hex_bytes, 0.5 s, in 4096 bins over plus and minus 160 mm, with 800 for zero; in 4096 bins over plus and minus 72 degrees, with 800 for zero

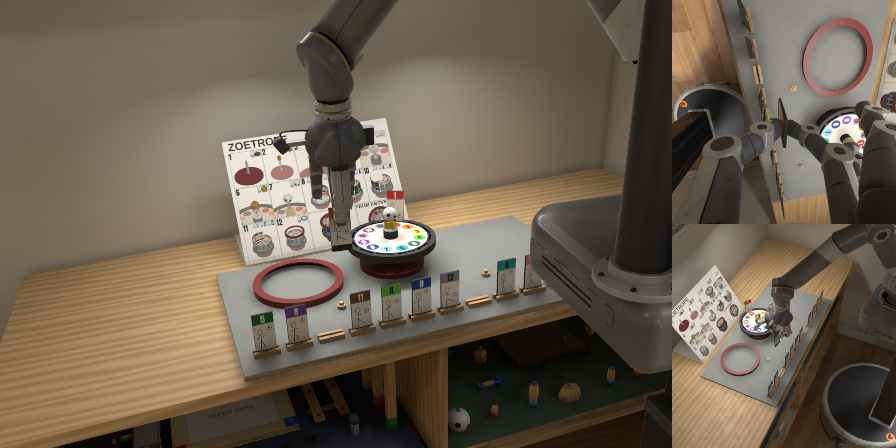R -23 412 1001, -1 99 10, -13 -10 99, 0, tips 0 -12 175, 30 95 176, 0 9 177, -30 95 176. Base. Camera 1414, -3 40 92, 100 7 0

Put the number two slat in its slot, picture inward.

453D1787382C7D6A13FFF800800800800800800800800800800800800800800800
